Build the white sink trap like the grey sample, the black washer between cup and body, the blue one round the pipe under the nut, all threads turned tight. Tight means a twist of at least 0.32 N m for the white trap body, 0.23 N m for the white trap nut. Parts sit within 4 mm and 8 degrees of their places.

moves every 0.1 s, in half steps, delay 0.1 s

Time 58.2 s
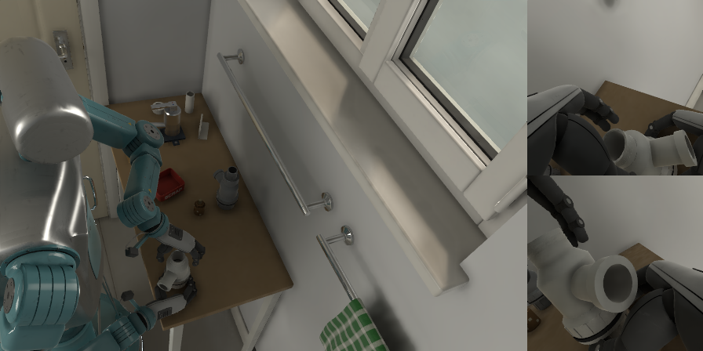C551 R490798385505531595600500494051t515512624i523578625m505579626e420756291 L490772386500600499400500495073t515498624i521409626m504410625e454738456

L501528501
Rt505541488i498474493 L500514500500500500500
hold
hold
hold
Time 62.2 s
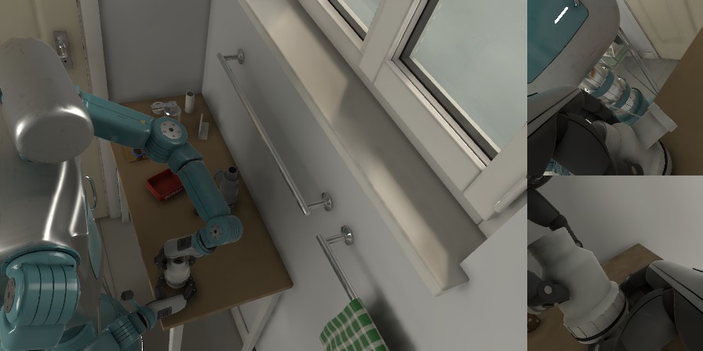C551 R490797385506531595600500494051t516512624i521578625m504579625e420756291 L489778387500600500600500506049t518486625i521422625m504421625e472714438

R500502500500498500500 Lt497460488
L500498500499502501500
hold
hold
L499498501500526500500
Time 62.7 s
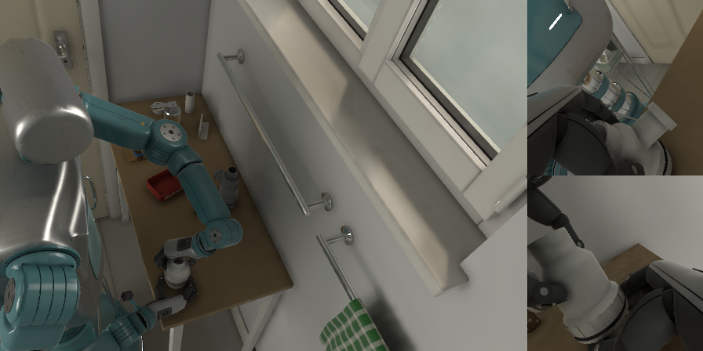C551 R490798385506531595600500494051t516512624i521578625m504579625e420756291 L489778387500600500600500501049t519486625i520422625m503421625e472714437

L499498501500548500500t496460488i500525494
R500500500 L500498500501540501500
hold
Lt492460488
Rt500542488i499475494
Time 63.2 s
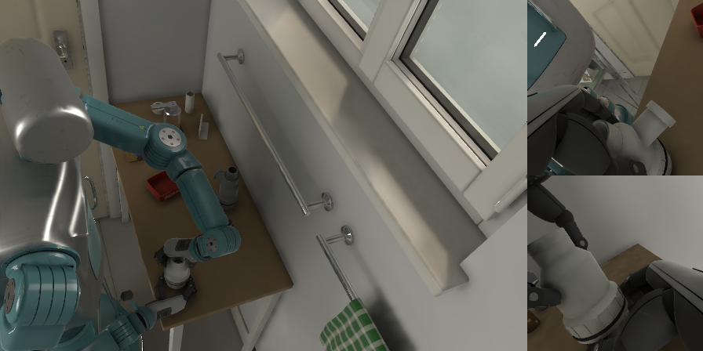C551 R490798385506531595600500493051t517511625i521577625m504578625e419756291 L489778387500600500598500480049t521486625i520422625m503422625e473713432

hold
L499498499500512500500t491460488
L500498500500526500500
L500498500500528500500t490460487
Rt499542488
